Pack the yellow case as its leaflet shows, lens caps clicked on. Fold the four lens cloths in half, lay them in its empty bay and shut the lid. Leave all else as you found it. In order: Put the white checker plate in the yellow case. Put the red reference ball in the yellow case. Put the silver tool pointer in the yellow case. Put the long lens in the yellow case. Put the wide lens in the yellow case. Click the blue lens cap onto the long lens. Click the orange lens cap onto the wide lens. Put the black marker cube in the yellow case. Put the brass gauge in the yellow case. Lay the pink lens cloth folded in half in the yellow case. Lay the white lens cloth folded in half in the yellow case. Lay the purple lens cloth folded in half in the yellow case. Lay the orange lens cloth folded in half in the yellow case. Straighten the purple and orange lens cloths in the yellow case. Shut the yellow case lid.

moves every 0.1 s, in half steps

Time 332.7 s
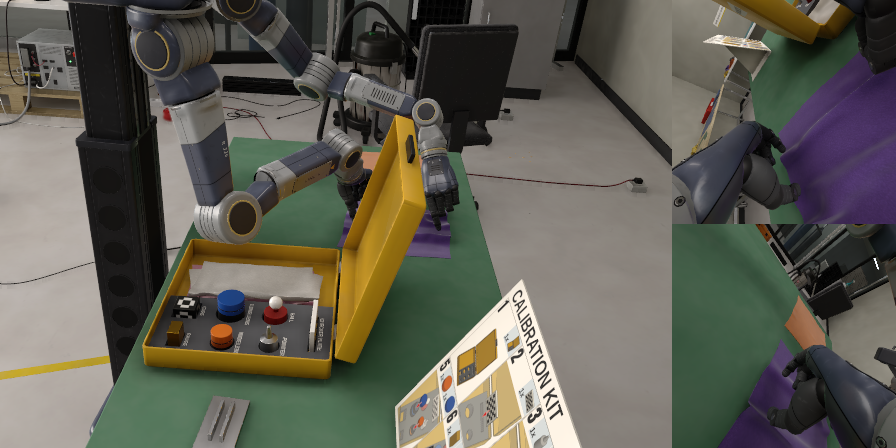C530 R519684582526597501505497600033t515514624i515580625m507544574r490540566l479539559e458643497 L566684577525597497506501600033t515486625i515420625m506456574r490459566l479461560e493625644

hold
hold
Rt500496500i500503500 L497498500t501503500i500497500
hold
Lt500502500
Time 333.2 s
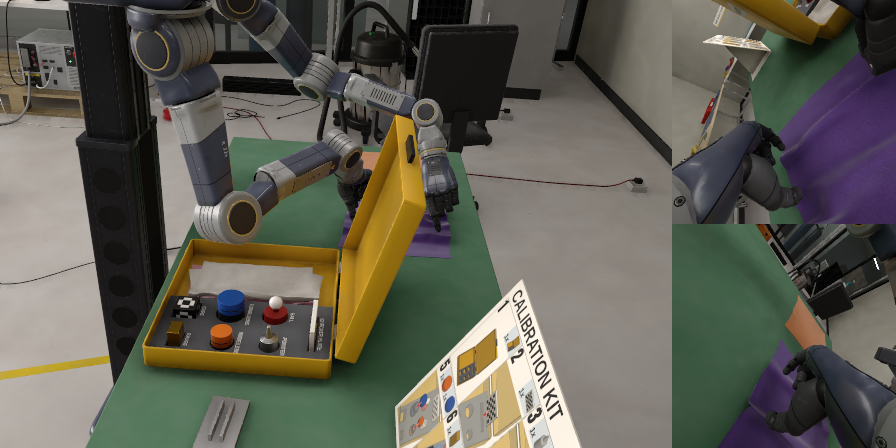C530 R519684582526597501505497600040t515509624i515584625m507544574r490540566l479539559e458643497 L566684577525597497506501600040t515491625i515416625m506456574r490459566l479461560e492625644

Ri500501500
Rt501497500i500504500 Lt500503500i500497500
Rt500497500 Lt500503500
Ri500502500
Li500499500
Rt500497500i500503500 Lt500503500i500496500
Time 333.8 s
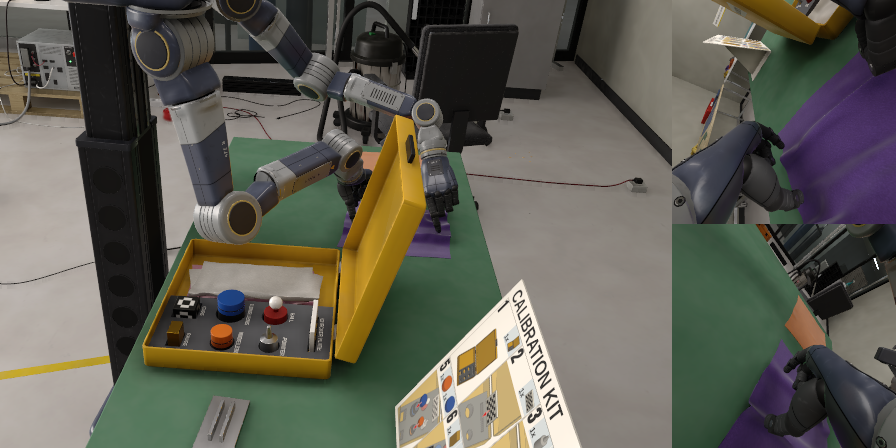C530 R519684582526597501505497600045t515506624i515588625m507544574r490540566l479539559e458643497 L566684577525597497506501600045t515494625i515413625m506456574r490459566l479461560e492625644

Lt500503500
hold
hold
Rt500497500i500503500 Lt500504500i500497500
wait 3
Rt500496500i500503500 Lt500503500i500497500
hold
hold
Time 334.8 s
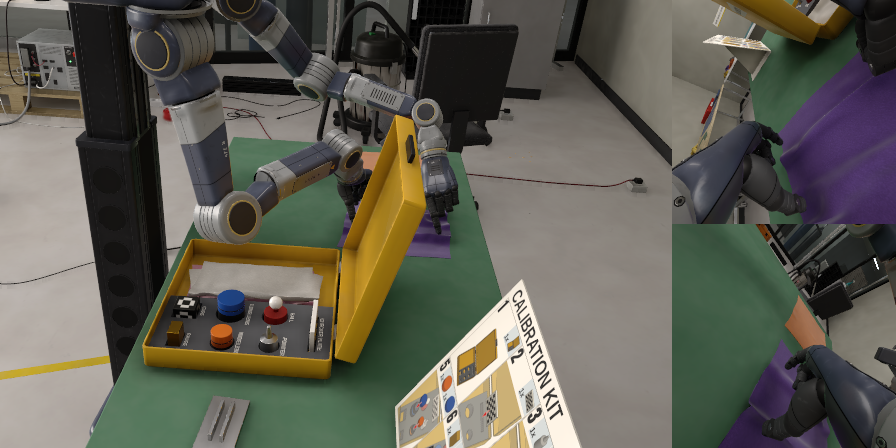C530 R519684582526597501505497600058t515497624i515596625m507544574r490540566l479539559e458643497 L566684577525597497506501600058t515503625i515403625m506456574r490459566l479461560e492625644

hold
Rt500497500i500503500 Lt500501500i500499500
hold
hold
hold
Rt500498500i500503500
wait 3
R499502499t500499500 L499502499
R499510499 L497510500
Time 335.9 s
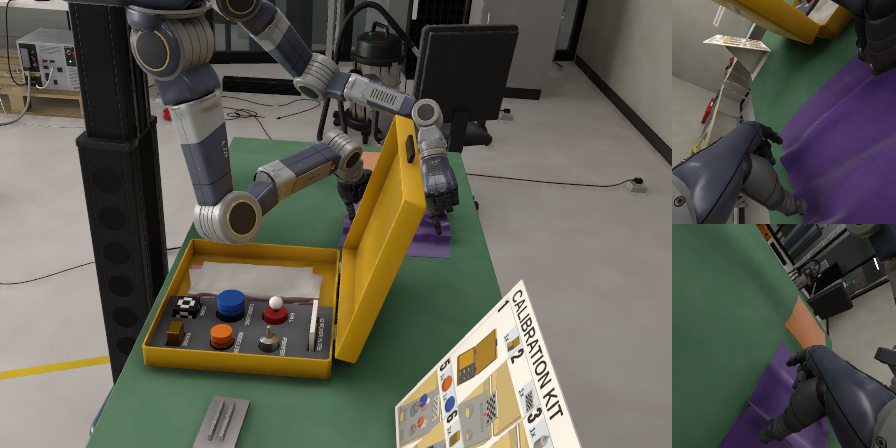C530 R519684582526597501505497600067t515491624i515602625m507544574r490540566l479539559e458643497 L566684577525597497506501600060t515504625i515402625m506456574r490459566l479461560e492625644

R499516499 L497516500
R497520500 L499518499
R497520500 L499518499
R496516499 L497516500
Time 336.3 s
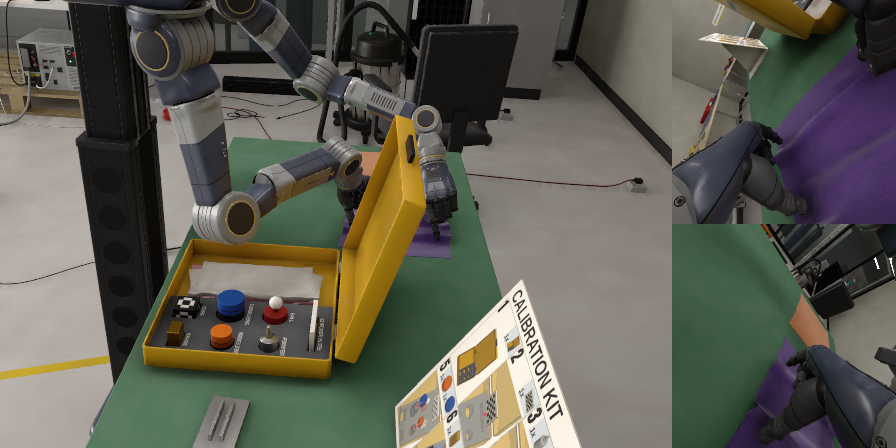C530 R519688582526597501505497600067t515491624i515602625m507544574r490540566l479539559e457643497 L566688577525597497506501600060t515504625i515402625m506456574r490459566l479461560e492626642

R499512499 L497512500
R499508499 L499508499
R499504499 L499504499
hold
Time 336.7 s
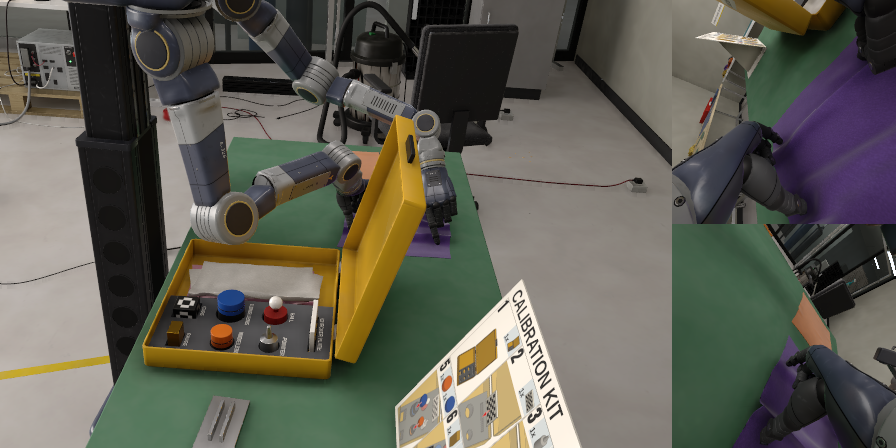C530 R519690582526597501505497600067t514491624i515602625m507544574r490540566l479539559e457644497 L566690577525597497506501600060t515504625i515402625m506456574r490459566l479461560e492627641

R499502499t501500500
hold
L499500499
R499502499500500500500t501503501i500498501 Lt500498500i500503500
Rt502503501 Lt500490502i500511502m500500498r500500498l500500498
R499500499499500501500t502504501 Lt501482502i501518502m500500497r500500497
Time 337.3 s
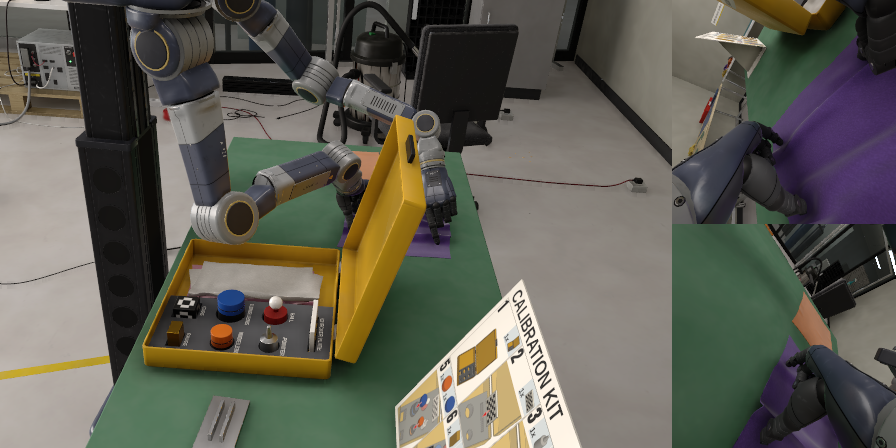C530 R519690582526597501505498600066t514491624i515601625m507544574r490540566l479539559e457644497 L566691577526597497506501600056t515503625i515407626m506456574r490459566l479461559e492627641

Rt501503501i500501500 Lt501482501i501516501m500500497l501500497
Rt501506502i500496501 Lm500500497r500500497
Rt500510502i500491502m500500497r500500497l500500498 Lt501492500i500503500m500500497r500500497l501499497
R499500501501500499500t501518503i501484503 Lt501496499i500501499m500500497
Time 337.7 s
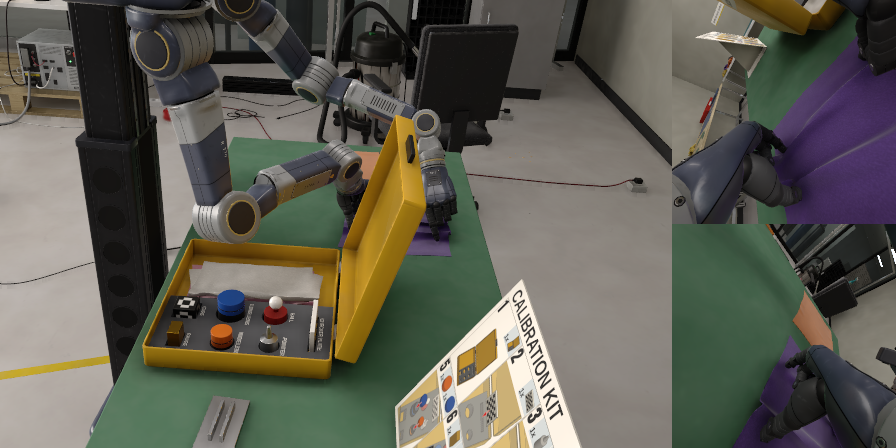C530 R519690582526597500505499600062t514494625i515597626m507544573r490540565l479539559e458643497 L566690577526597498506501600037t514490626i516420627m506456570r491459562l479460556e492627641

Rt501526502i501478502m500500497r500500497l501500497 Lt501490498i500507498m500500497r499500497l500500498
R497502500t502531500i502472500m500500497r500500497 Lt501491498i500506498l500500499
Rt502526499i501476499m500500497r500500497l501501497 Lt501499500i500497500m500500502r500500501l501500501
Rt503517498i501487498m500500497r500500497 Lt501511500i500486500m500500506l500501504
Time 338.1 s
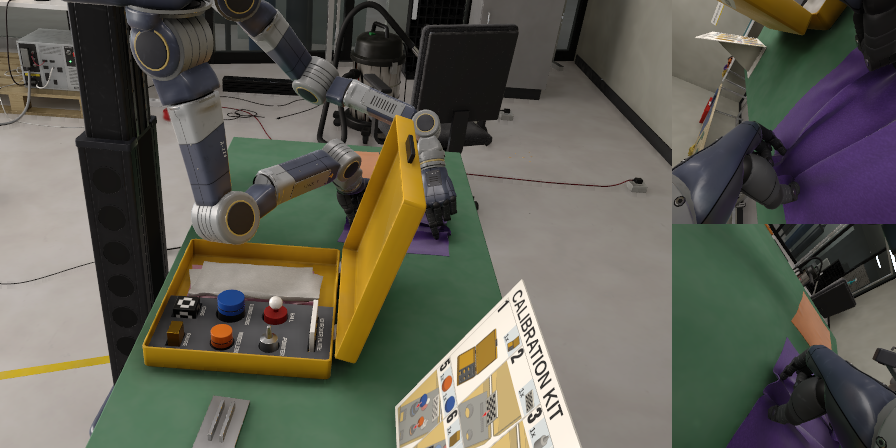C530 R519690582526596500505498600022t513520627i516571628m507544569r490540561l480539555e457643497 L566690577526597498506501600028t514484624i515425625m506456567r490460560l479460554e492627641

Rt504524492i502480492m500500497r500500497l500500498 Lt501515500i500483500m500500506r500500506l500501503
Rt503527493i502476492m500500497r500501497l500500498 Lt501515500m500500504
Rt502517496i501487496m500500497l500500498 Lt501512500m500500502l500500502
Rt500503500i500499501m500500497l500501498 Lt502509499
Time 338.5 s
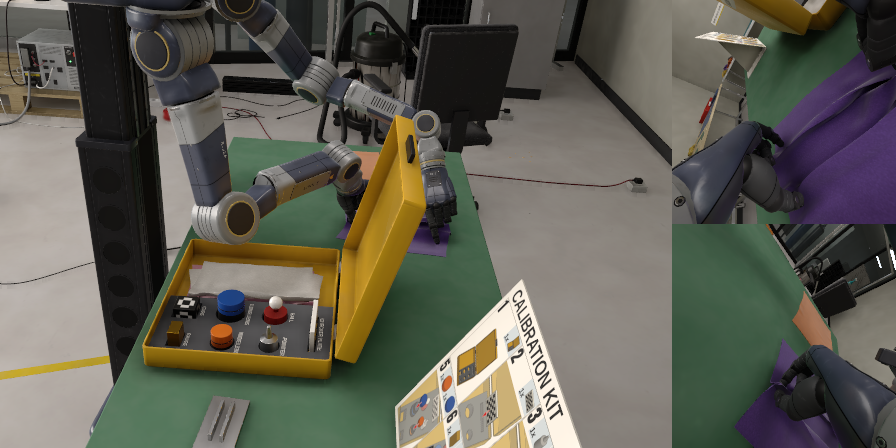C530 R519690582526597500505498600000t515539622i517554623m507544565r491540558l479540553e457643497 L566690577525597497506501600049t514497625i515408625m506456573r490460565l479461557e492627641

Rt501501500i500500501m500501499r499501499l500501499 Lr500500501
Rt501500500i500501500r499501500l500501500 Lt501498500i500504500
Rt500492502i499508502m500500502r500500501l500500501 Lt500486501i500513500m500500498r500500498l500500499
R499500499t500475503i498525503m500497504r500499505l501499503 L497498500t501477501i501521500m500500497r500500497l501500497
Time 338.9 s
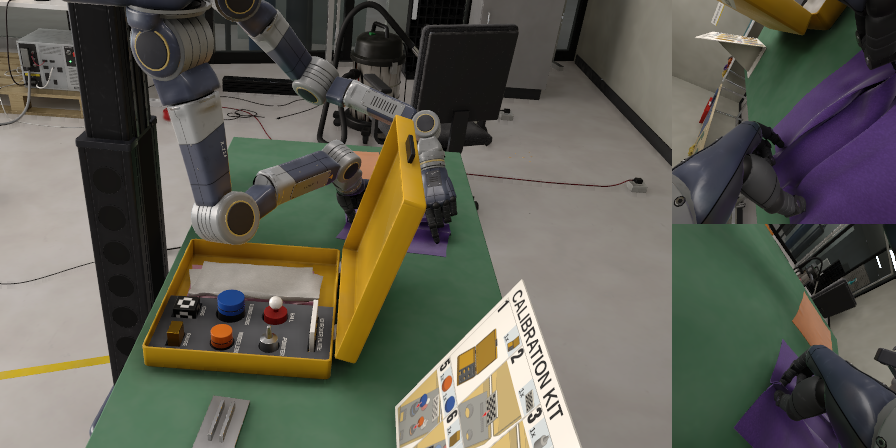C530 R519690582526597500505498600000t515538623i517555624m507545564r490541557l479541552e457643497 L566691577525597497506501600053t515502624i515410625m506456574r490460566l478461559e492627641

Rt500463502i498536502m500499505r500499505l501498507 Lt501478500i501518499m500500497r500500497
Rt500465499i499534499m500500504l500499506 Lt501485499m500500497r500500497l501499497
Rt502470497m499500506r500500502 Lt501490498i500505499m500500497r500500497
Rt502479496i500506499m499500506r500500502 Lt501493499m500500497r500500497l500499498
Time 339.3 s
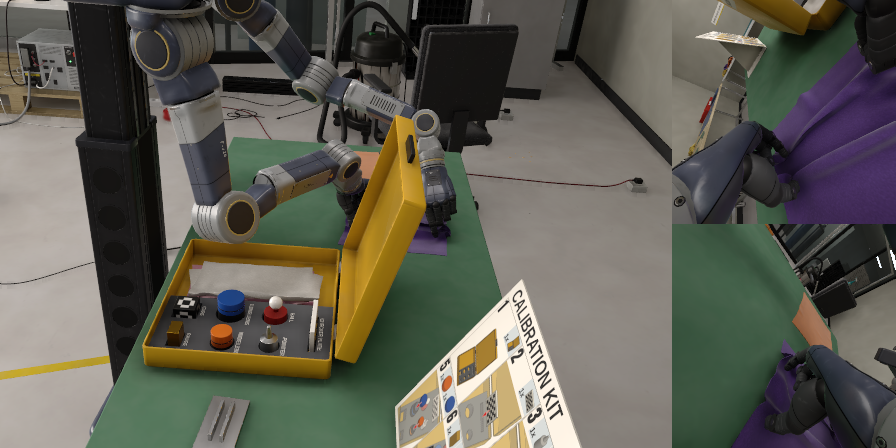C530 R519690582526597500505498600053t514501624i515595625m507543570r490540563l479539559e457643497 L566690578526597498506501600022t514481624i516431625m506456569r490460561l479460555e492627641

Rt502486497r500500502 Lt501496500i499501500m500500497r500500497l500500498
Rt501500500i500497500r500500503 Lm500500497l500500499
Rt500514503i501491501m500500499r500500501 Lt500501500i499496501m500501500r500499500
Rt500527503i501481501m501500497r500501498l500500498 Lt500509500i499487501m500500505r500500503l500501504
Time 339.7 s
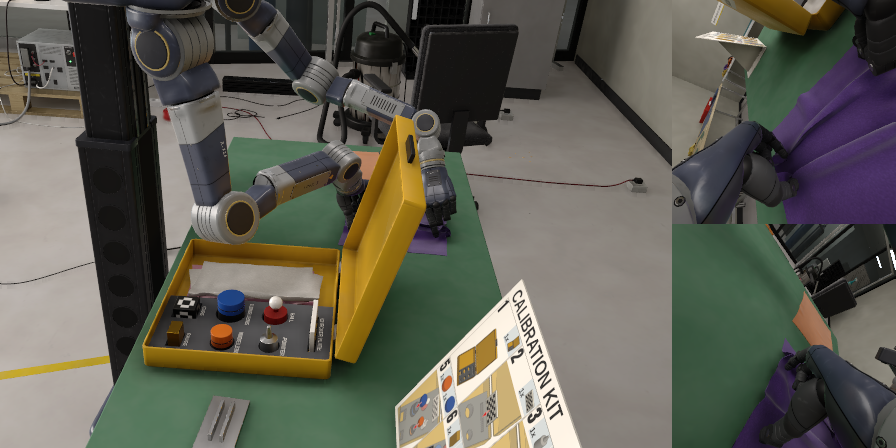C530 R519690582526597500505498600059t515494623i515592626m506543574r490540566l478539559e457643497 L566690577525597498506501600020t514479624i515431625m506456566r490460559l479460553e492627641

Rt499507501i500498500m501500500r500500501l500500501 Lt501515501i500481501m500500506r500501504l500501503
Rt500512501i500493500m500500499r500500499l501500499 Lt501515500i500485500m500500506r500502504
Rt501515500i501490499m500500497r500500497l501501497 Lt501513500r500500502l500500502
Rt501510500i500492499r500500497l501501497 Lt501510499m500500502r500500502
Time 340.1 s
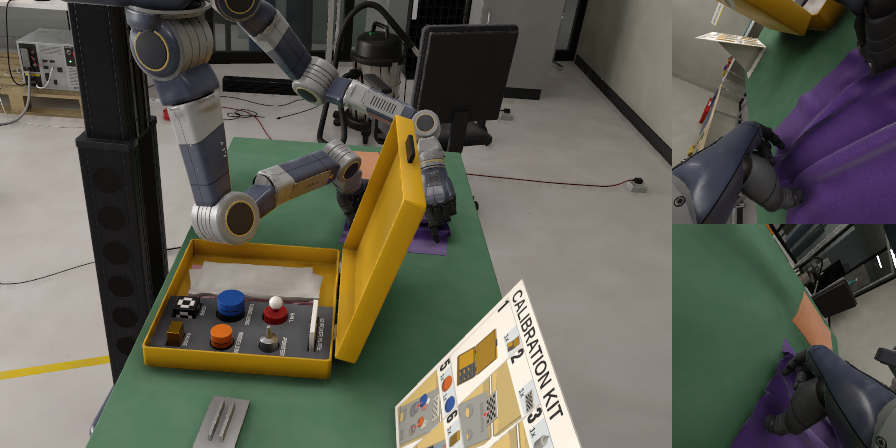C530 R519690582526597500505499600040t514506625i515580626m506543572r490540564l479539557e457643497 L566690577525597497506501600044t514494624i515412625m506457574r490461564l478461557e492627641

Rt501510499i500496499m500500497r500500497l501500498
Rt502508499i500498499m500500497l500500498 Lt501502500r500499502l501500502
Rt502504499i500501500m500500499l500500499 Lt500492500i500505500m500500499r500499501l501500501
Rt502496500i500509501m500500503r500500502l500500502 Lt501484500i501512500m500500497r500499498l500499499
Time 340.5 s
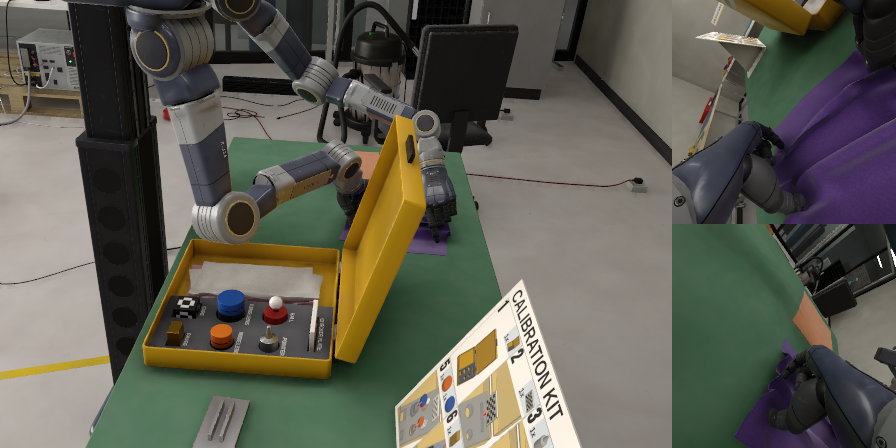C530 R519690582526597500505499600031t514513624i516575625m506543568r490540561l479540555e457643497 L566690577525597497506501600048t515498624i515413625m506457574r491460566l479461559e492627641

Rt501490500i499515500m500500506r500500504l500499504 Lt501477499i501519499l500500497
Rt501489500i499513500r500500504l500499504 Lt501500500i500496500m500500501r500500501l500500501
Rt502490500i500507500l500500502 Lt500508500l500500502
Rt502492500r500500502l500500501 Lt500513500l500500502
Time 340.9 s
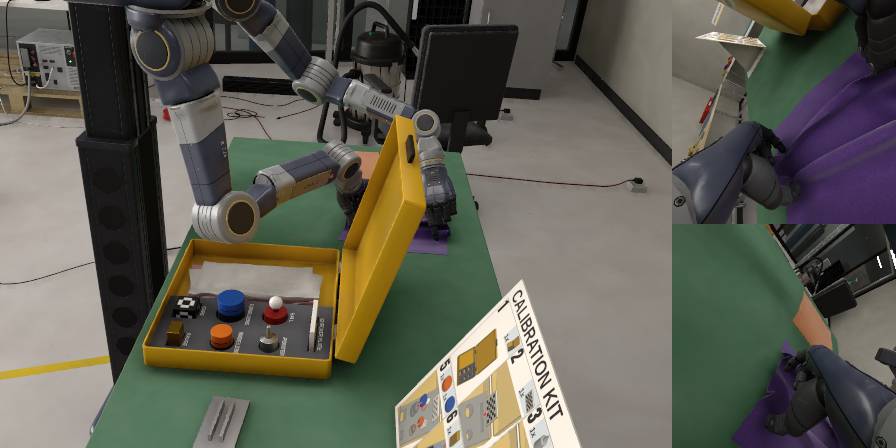C530 R519690582526597500505498600047t514505624i515591625m506543574r490540565l479539559e457643497 L566690577525597497506501600036t515488624i515417626m506457573r491460566l479461559e492627641

Rt502494500 Lt501510500
Rt502495500 Lt501507500
hold
Rt501502500i500498500 Lt501502500
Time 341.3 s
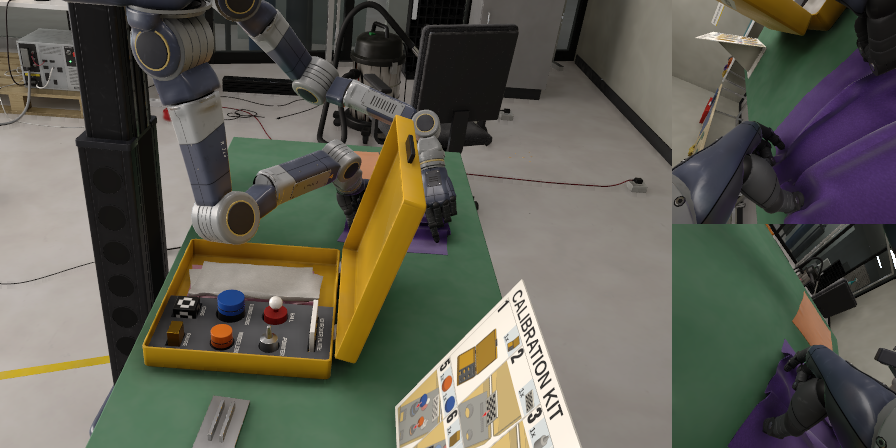C530 R519690582526597500505498600051t515501624i515591626m506543574r490540566l478539559e457643497 L566690577525597497506501600047t515497624i515414625m506457574r491460566l479461559e492627641

Rt501509500i500493500m500500498r500500498l500500499 Li500501500
Rt501515500i501487500m500500497r500500497l501500497 Lt500494500i500505500r500500499
Rt501515500i501489500m500500497 Lt500488501i500510500m500500497r500500497l500500497
Rm500500497r500500498 Lt501483500i501514499l501500497
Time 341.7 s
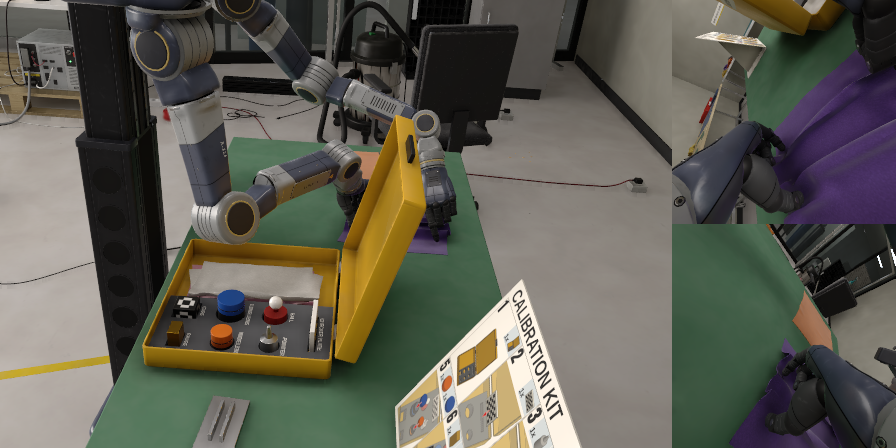C530 R519690582526597500505499600038t514509624i516579626m506543571r490540564l479539557e457643497 L566690577525597498506501600041t515494624i515419626m506457573r491460565l479461559e492627641

Rt501506500i499500500m500500499 Lt501483499i501513499m500500497r500500497
Rt501498500i499506500m500500502r500500501l500500501 Lt501488499i500507499m500500497r499500497l501499498
Rt501494500i499510500m500500504r500500502l500500502 Lt501493499i500503499m500500497l500500498
Rt501493500i500509500 Li500502500m500500497r500500497l500500498
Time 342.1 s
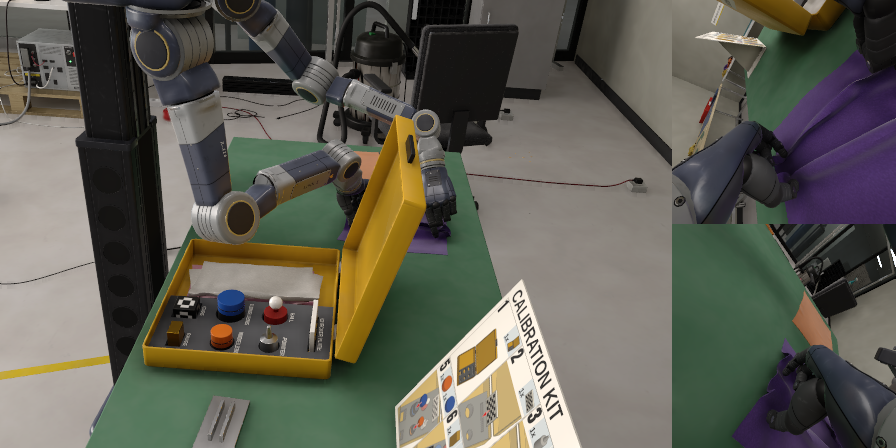C530 R519690582526597500505499600037t514511624i515582626m506543571r491540564l479539557e457643497 L566690577525597498506501600022t515480624i516431624m506456569r490460562l479460556e492627641

Rt501492500r500500502l500500502 Li500500501m500500497r500499498l500499498
Rt502492500 Lt500499500m500499499l500499499
Rt502493500 Lm500500501r500499501l500500501
Rt502498500i500499500 Lm500500502
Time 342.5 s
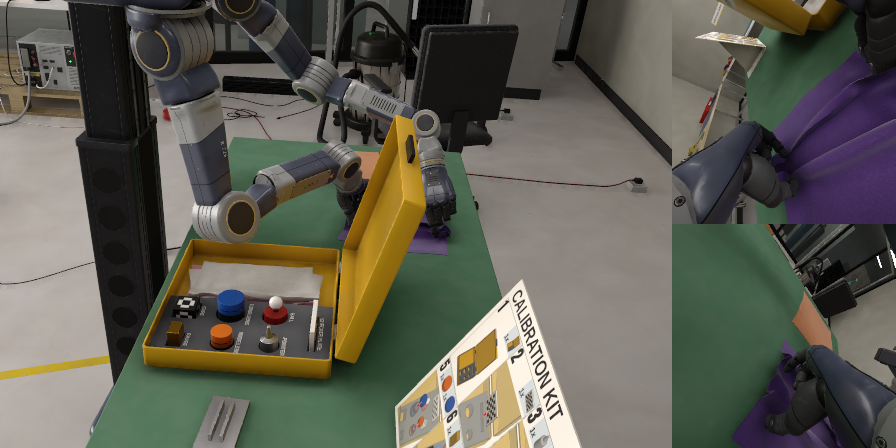C530 R519690582526597500505499600046t514505625i515589626m506543574r491540566l479539559e457643497 L566690577525597497506501600020t515479624i516431625m506456567r490459560l478460554e492627641

Rt501507500i500495500 Lt500501500i499497500m500500503r500500502l500500502
Rt502517499i501486500m500500497r499500497l500501498 Lt500506501i499491501m500500505r500501503l500500502
Rt502527497i502477498l501500497 Lt500510500i499487500m500500505r500502504
Rm500500497r500500497l501500497 Lt501510501i500489500m500501503l500500502
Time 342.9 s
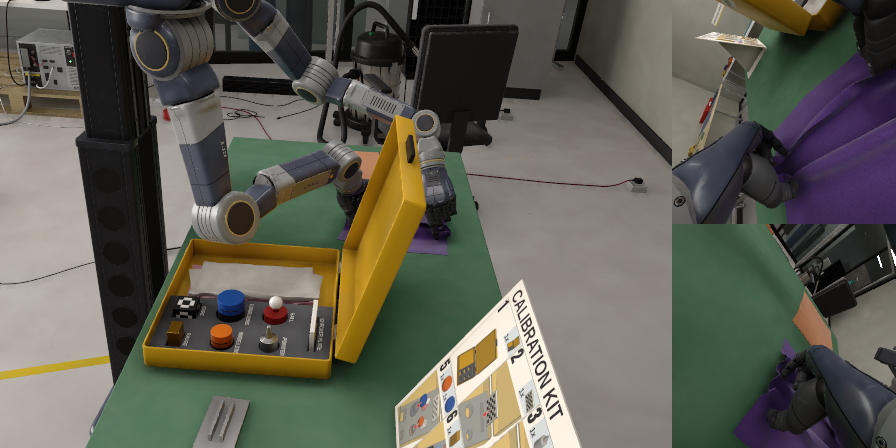C530 R519690582526597500505499600026t515518624i516575626m506543571r490540564l479539558e457643497 L566690577525597497506501600028t514483624i515423626m506456572r490460563l478460556e492627641

Rt501515498i500489498m500500497r500500497l501500498 Lt501509500m500500502r500500502
Rt500505500m500500497l501500498 Lt501507500l500500502
Rt499500501i499499500m500500497r500500497l500500498 Lt501506500r500499501
Rt500499501i500501500m500500498 Lt501503500i500502500l501501502
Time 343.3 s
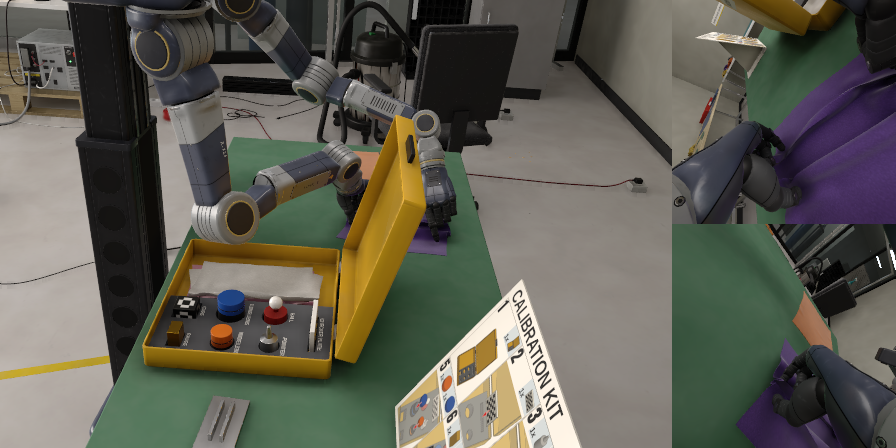C530 R519690582526597500505498600007t516532622i516565624m507543568r490540561l479539555e457643497 L566690577525597497506501600038t514490624i515417625m506457574r490460565l478460558e492627641

Rt500494501i500505501m499500500r500500499 Lt501496500i500503500l501501501
Rt499485502i499513502m500499503r500500502l500500503 Lt501489500i501508500m500500498r500500499l501500499
Rt499478502i499518501m500500506r500501505 Lt501484499i501512499m500500497r500500497l500500497
Rt500479501i499516500m500500506 Lm500500497l501500497
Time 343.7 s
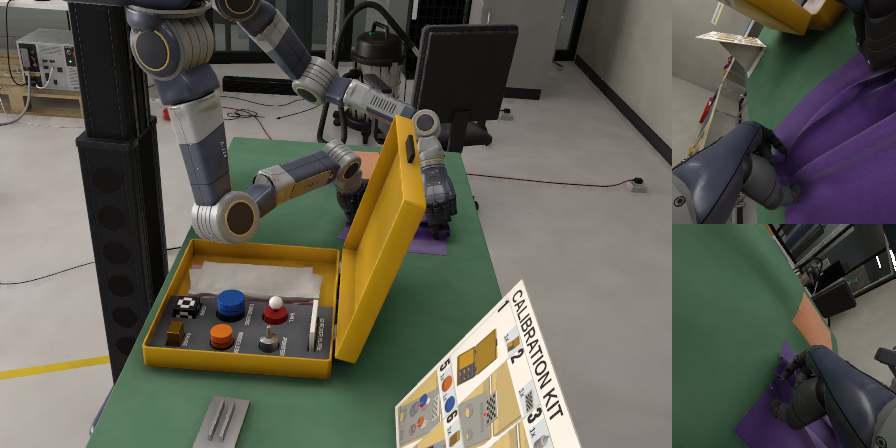C530 R519690582526597500505498600023t514522624i515577626m506543570r490540562l479539556e457643497 L566690577526597498506501600028t514484624i516425625m506456572r490460564l479460558e492627641

Rt501482500m500501504r500501503l500500502 Lt501490499m500500497r500500497
Rt501486499i500503500r500500502l500500502 Lm500500497r500500497l501500498
Rt501490499 Lt500498500m500500497l500500498
R499500499t501496500i500497500 Li499500500m500500497
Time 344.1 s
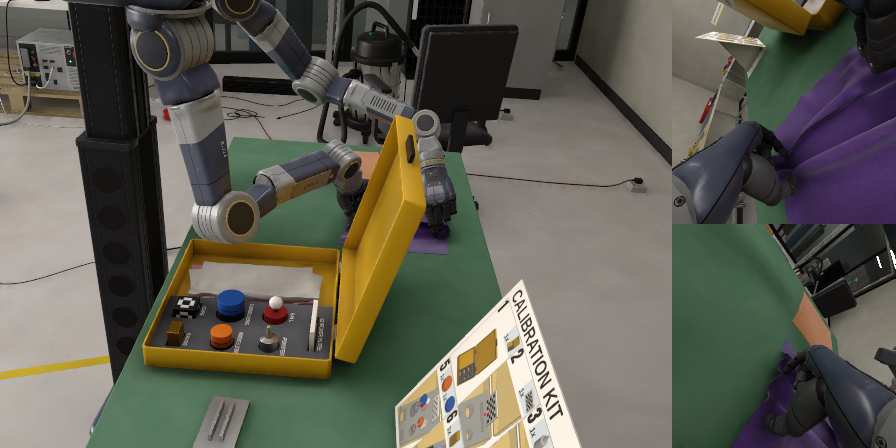C530 R519690582526597500505498600045t514505624i515586625m506544574r490540566l478539559e457643497 L566690577525597497506501600018t515476624i516430625m506456568r491460561l479461555e492627641

Rt501506501i500493500 Lt500501500i499498500m500500499
Rt501520500i501483499m500500497r500500498l501500498 Lt500506501i499494501m500500504r500500502l500500502
Rt502532496i502475496r500500497 Lt501510501i500491501m500500506l500501503
Ri502480496m500500497l501500497 Lt500510501m500500506
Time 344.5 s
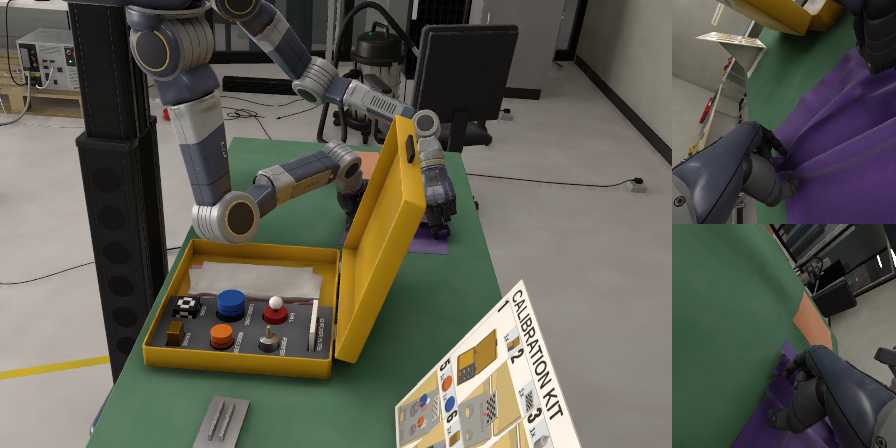C530 R519690582526597500505499600031t514513624i515573625m506544573r490540565l479539558e457643497 L566690577525597497506501600021t515478624i515426625m506457570r491460562l479461556e492627641

Rt502516497i501490498m500500497r500500497 Lt501509500i500496500r500500502l500500502
Rt500500501i500502501m500500497r500500497l501500498 Lt501508500l500500502
Rt499492503i498508503m500500497l500500498 Lt501507500r500500502
Rt499494502i499506502r500500498 Lt501504500i500502500r499500502l500500501
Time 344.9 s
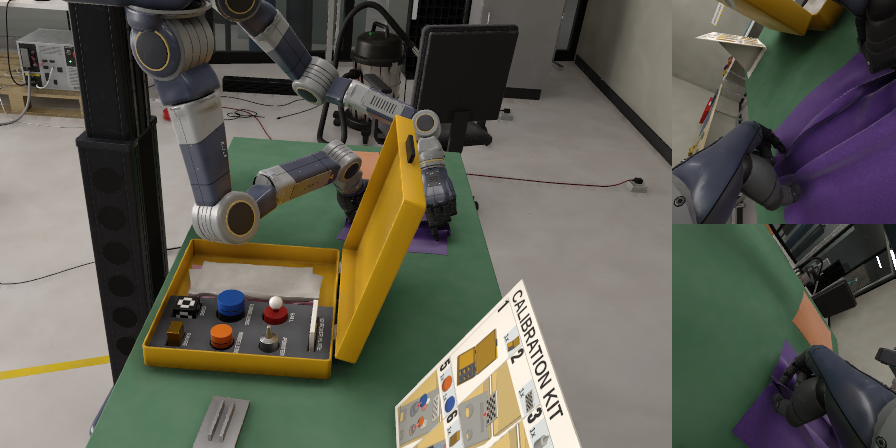C530 R519690582526597500505498600007t516531622i516563623m506544568r491540561l479539555e457643497 L566690577525597497506501600033t515486624i515420625m506456574r491460564l479461559e492627641

Rt499493502i499506502m500500499r499500500 Lt501501500i500501500
Rt500488501i500510501m500499503r500500502l500500503 Lt501493500i501505500m500500499
Rt500484501i499514501m500498504 Lt501487499i501510499m500500497r500499498l501499498
Rt500485501i499512500m500500506r500501504 Lt501485498i501512498r500500497
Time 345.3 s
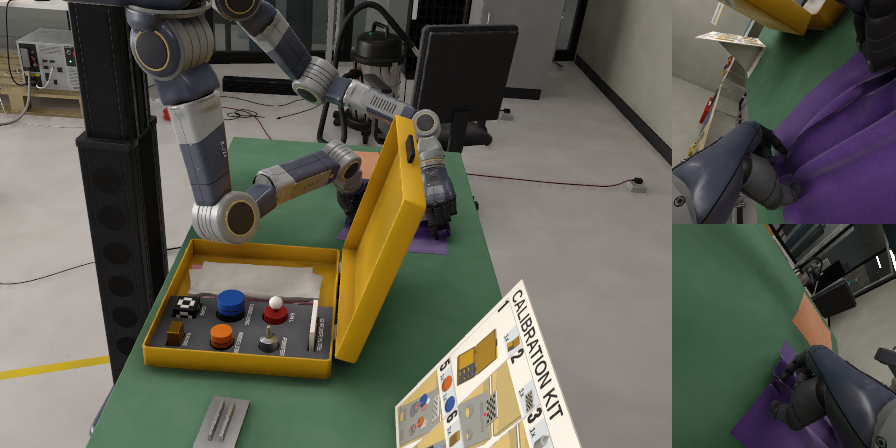C530 R519690582526597500505498600022t515521624i515575625m506542570r491540562l479539556e457643497 L566690577526597498506501600027t515483624i516426625m506456573r490460565l479461559e492627641

Rt501488500l500500502 Lt501489499i500507499m500500497l501499497
Rt501491500r500500502 Lm500500497r500500497
Rt501492500r500500502l500500502 Lt500499501i500500501m500500497r500500497l500500498
Lt500500501i500499501m500500497l500500498
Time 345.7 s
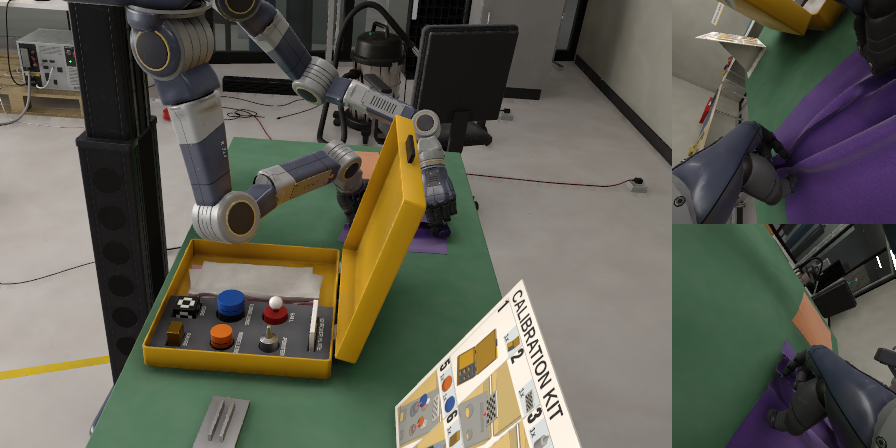C530 R519690582526597500505498600036t515511624i515581625m506543574r490540565l479539559e457643497 L566690577525597497506501600014t515474623i516433624m506456569r490460561l479460556e492627641

Rt501504500i501497500
Rt501512500i501492500m500500499r500500499l500500499 Lt500504500i499496500m500500502r500500502l500500501
Rt501519498i501485498m500500497r500500497l501500497 Lt500507500i499493500m500500506l500500503
Rt502522497i502483497 Lt500509500i499493500m500500506r500499504l500500503
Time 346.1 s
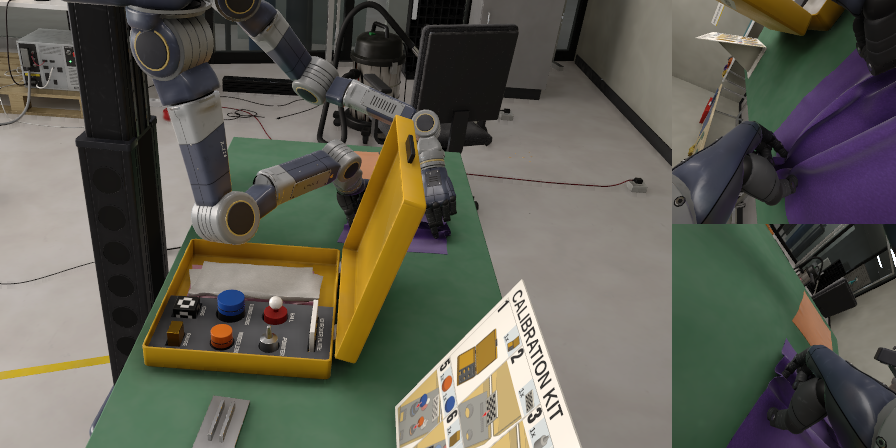C530 R519690582526597500505499600025t514518624i516573625m506543573r490541565l479539558e457643497 L566690577525597497506501600018t515476624i515429625m507457570r490460562l478460556e492627641

Rt502515498i501490498m500500497r500500497l501501497 Lt500508501m500500504r500499504
Rt500505500i500497500m500500497r500500497 Lt500507501r500500502l500500502
Rt500497502i499504502m500500497l500500498 Lt500506501r500500502
Rm500500497r500500497l500500498
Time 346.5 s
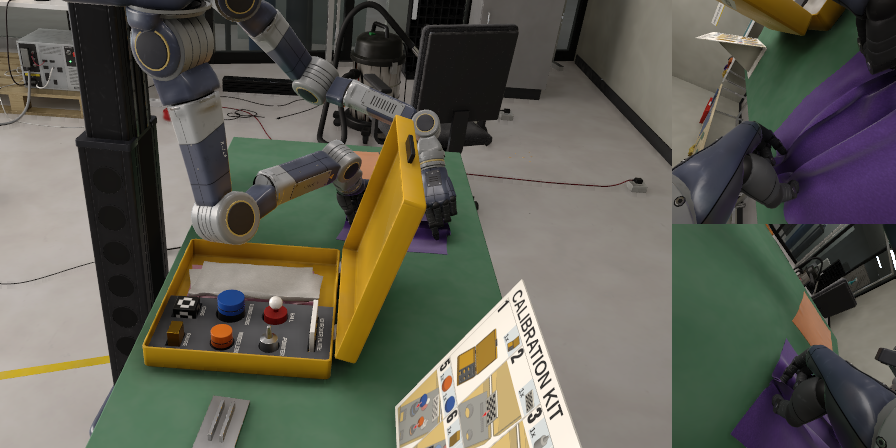C530 R519690582526597500505498600007t516531623i516563623m507543569r491541561l479540555e457643497 L566690577525597497506501600026t514481624i515424625m507457574r490460565l478460559e492627641

Rt499498501i499501501m500501498r499501498 Lt501504500l501501501
Rr499501500 Lt501504500
Rm500500501l500500501
Rm500500503r500500502l500500502
Rr500500502l500500503
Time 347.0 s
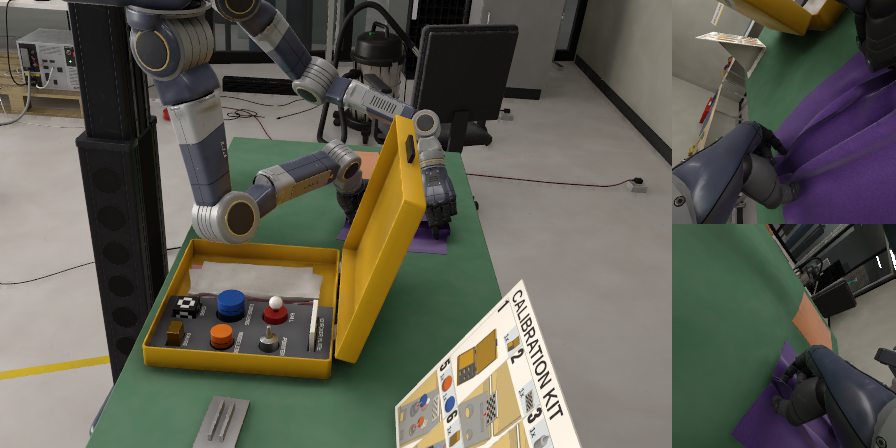C530 R519690582526597500505498600010t515530623i515566625m507544567r490541560l479540554e457643497 L566690577525597497506501600028t514484624i515424625m507457574r490460566l479461560e492627641

Rt500498501m500500503r500499503 L499498501
Ri500501500l501499502 L499494501t502502500
Rm500500502 L499486499e504492507
Rt499488501i499508501m500500502r500500502l500500502 L499480499t500499500
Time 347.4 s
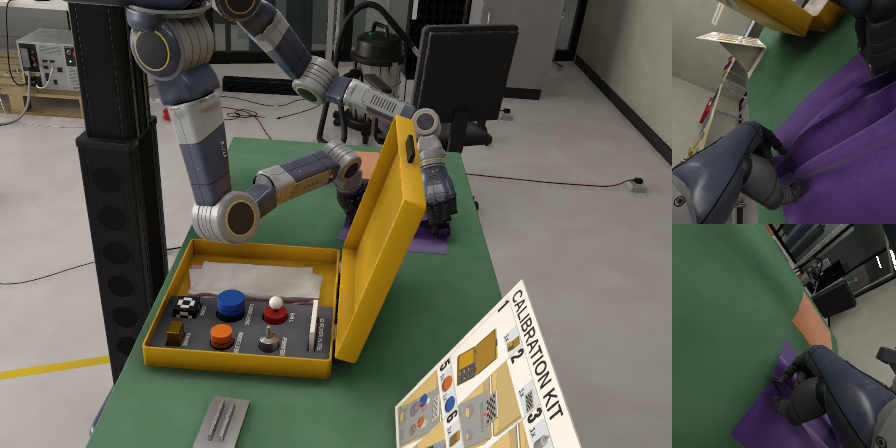C530 R519690582526597500505498600010t516530624i515567625m507544571r490540563l479539557e457643497 L566689577525597497506501600030t516486624i515424625m507457574r490460566l479461560e492626642

Rt499480500i499513500m500500502r500500502l500500502 L499480499t500494500i501505500m500500499r500500499l500500499
Rt500478500i500511500m499500502r500500502 L499482499t499497500i500499500m499500500l500499500
Rt500482499m499500502 L497484500t500493499i501506499l500500499
Rt501488499 L499488504t499498500i499500500m500500501l500500501
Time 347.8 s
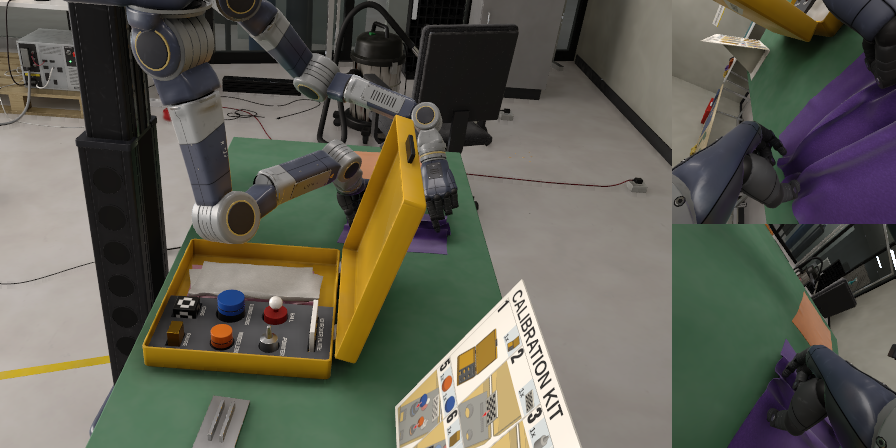C530 R519690582526597500505498600036t514511624i515579625m506544573r490540566l478539559e457643497 L566685577525597497506501600024t515481624i515426625m506457574r490460566l479461559e492625644

Rt501494499m500500501 L499494507t500496500i500503500
Rt501498500 L499496507t500497500i500503500l501500500
Rt501501501 L499498507t501488498i502512498m500500498r500500498l500500498
Rt501503501 L499498507t500497500i500503500m500499500r500500501l501500500
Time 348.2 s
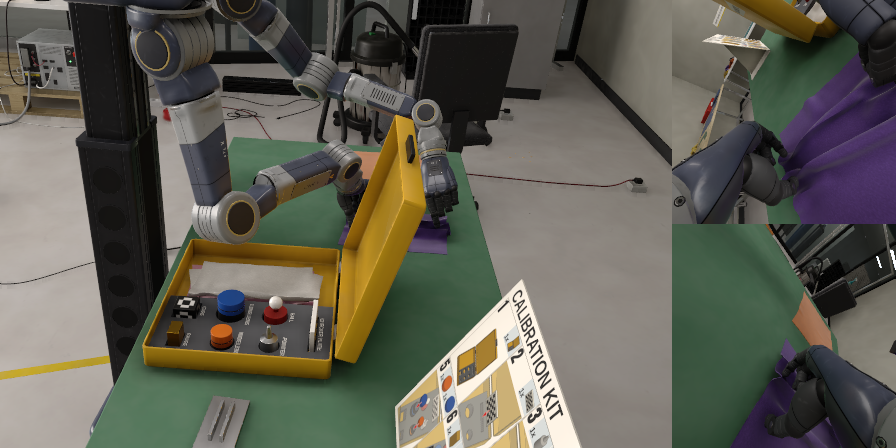C530 R519690582526597500505498600041t515506624i515579625m506544574r490540566l479539559e457643497 L566685579525597497506501600015t516475624i516432624m506457574r490460565l479461559e492625644

Rt501505501 L499498510t499498501i499501501r500500501l500500501
Rt501506500 L499500510t499500501i499500501m500500501l500500501
Rt501507500 Lt499500500i500501500
Rt501508500 L499502501t501489497i501511497m500500498r500500498l500500498
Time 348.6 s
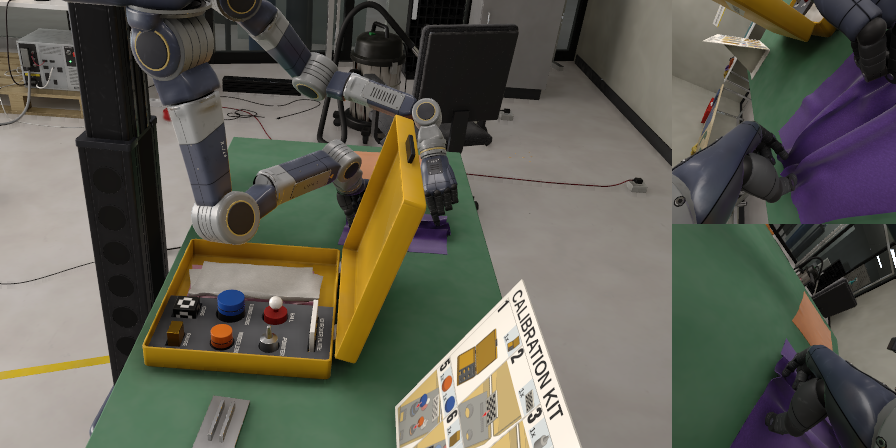C530 R519690582526597500505499600038t515509624i515579625m506544574r490540566l479539559e457643497 L566685581525597497506501600012t515472624i515434625m506457574r490460566l479461560e492625645

Rt501508500 L499506501t500497500i500502500m499500500r499500500l500500499
Rt501508500 L497512500t501491498i501508498m500500498r500500498l500500498
Rt501507500 L497514500t499504501i499496501m500500501r500500501l500500501
Rt501506500 L499514499i499496501
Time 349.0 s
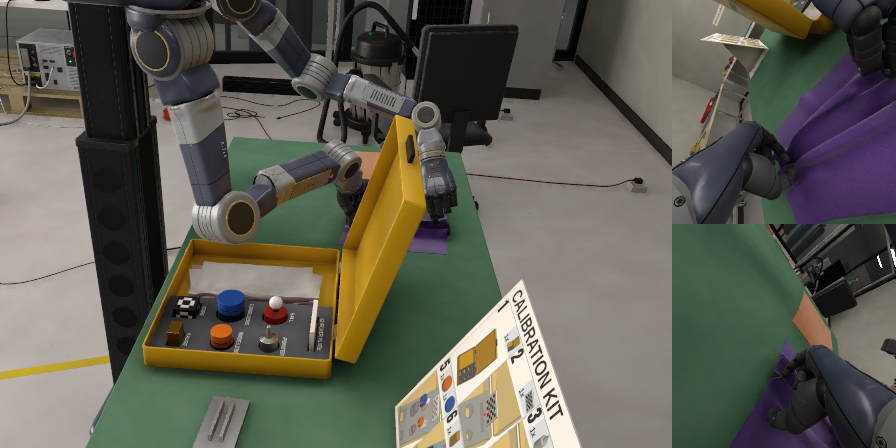C530 R519690582526597500505499600033t515513624i515579625m506544574r490540566l479539559e457643497 L566687581525597497506501600002t516465623i516441624m506457573r490460565l478461558e491626644

L499514499m500500502
Rt501505500 L497512500
L497506500
L499502499
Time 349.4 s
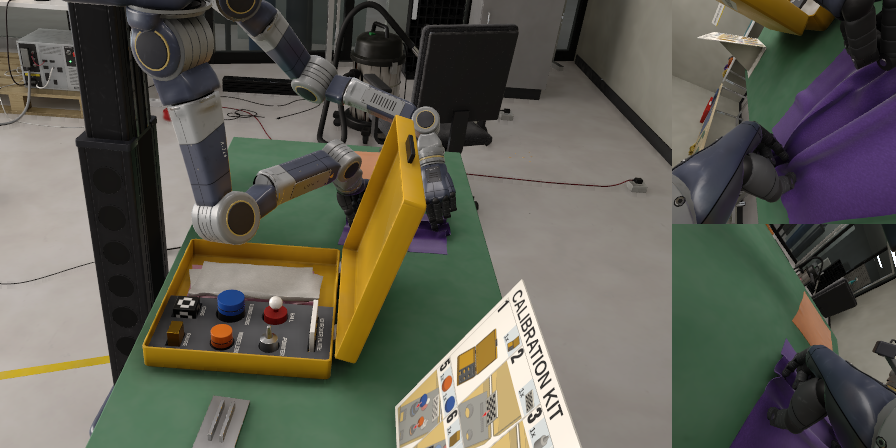C530 R519690582526597500505499600032t515515624i515579625m506544574r490540566l479539559e457643497 L566690581525597497506501600009t515470624i515436625m506456574r490460566l478461560e491627643

L500502500
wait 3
Rt502503500 Lt501501501
hold
L499500501
hold
Lt500502500
hold
Rt502502500 Lt500503500
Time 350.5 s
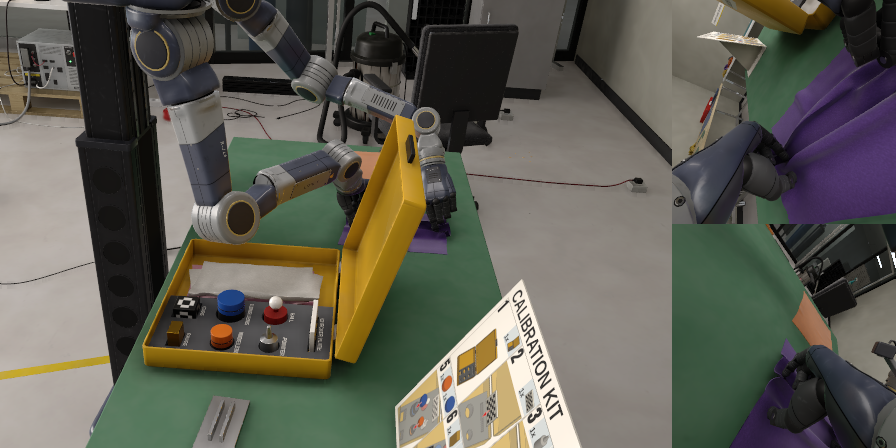C530 R519690582526597500505499600032t515515624i515579625m506544574r490540566l479539559e457643497 L566690581525597497506501600009t515470624i515436625m506456574r490460566l478461560e491627643

Rt501504500i500498500 Lt500503501
R497498503t501510499i501491499m500500498r500500499l500500499
R499496504t502520497i502481497m500500497r500500497l501500497 Lt500503501
R499496504t502530491i503471492m500500497 Lt500504501
R499496504t501520494i502481495m500500497r500500497l501501497
